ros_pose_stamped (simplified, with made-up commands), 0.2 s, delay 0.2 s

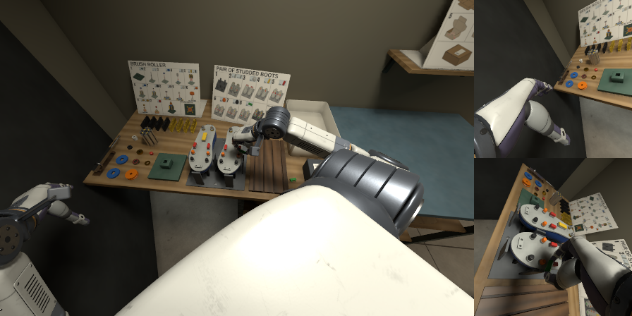R 402 -322 164, 3 -10 -99, 93 36 0, 13, tips 16 28 124, 15 68 125, 7 45 63, -10 42 56, -22 42 51. L 496 197 253, 18 -9 -98, -98 -8 -18, 96, tips 15 12 123, 21 -106 124, 4 -106 125, -13 -107 122, -28 -104 102. Base. Head -40 54. Camera 106 -46 671, 45 -37 -81, -64 -77 0
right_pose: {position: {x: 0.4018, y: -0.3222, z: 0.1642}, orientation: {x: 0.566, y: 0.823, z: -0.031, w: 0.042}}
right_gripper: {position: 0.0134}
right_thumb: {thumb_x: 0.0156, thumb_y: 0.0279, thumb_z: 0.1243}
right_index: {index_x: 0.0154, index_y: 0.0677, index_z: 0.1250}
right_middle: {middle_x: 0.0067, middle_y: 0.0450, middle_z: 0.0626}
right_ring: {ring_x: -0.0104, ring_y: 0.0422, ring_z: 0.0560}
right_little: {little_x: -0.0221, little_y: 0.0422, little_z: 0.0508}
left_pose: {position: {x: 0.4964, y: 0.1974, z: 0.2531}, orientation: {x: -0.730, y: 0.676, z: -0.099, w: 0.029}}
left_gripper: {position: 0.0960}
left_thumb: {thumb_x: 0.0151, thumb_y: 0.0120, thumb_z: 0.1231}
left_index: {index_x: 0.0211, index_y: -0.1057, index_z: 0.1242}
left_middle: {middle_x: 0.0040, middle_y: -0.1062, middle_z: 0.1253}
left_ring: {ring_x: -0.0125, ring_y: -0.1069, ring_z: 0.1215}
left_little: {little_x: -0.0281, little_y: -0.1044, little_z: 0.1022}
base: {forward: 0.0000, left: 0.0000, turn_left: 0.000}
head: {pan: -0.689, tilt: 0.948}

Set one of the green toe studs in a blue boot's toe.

right_pose: {position: {x: 0.4552, y: -0.2096, z: 0.1820}, orientation: {x: 0.448, y: 0.878, z: 0.078, w: -0.152}}
right_gripper: {position: 0.0000}
right_thumb: {thumb_x: 0.0170, thumb_y: 0.0404, thumb_z: 0.1209}
right_index: {index_x: 0.0167, index_y: 0.0550, index_z: 0.1213}
right_middle: {middle_x: 0.0067, middle_y: 0.0450, middle_z: 0.0625}
right_ring: {ring_x: -0.0106, ring_y: 0.0424, ring_z: 0.0559}
right_little: {little_x: -0.0217, little_y: 0.0422, little_z: 0.0506}
left_pose: {position: {x: 0.4967, y: 0.1975, z: 0.2529}, orientation: {x: -0.730, y: 0.676, z: -0.100, w: 0.028}}
